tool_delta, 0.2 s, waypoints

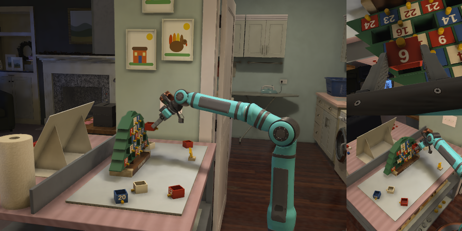R -92 408 1821, -68 71 17, -25 -1 -97, 50. Base. Camera 638, 0 19 98, 100 -2 0

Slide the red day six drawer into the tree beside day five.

R492491504496499496494 B500500500
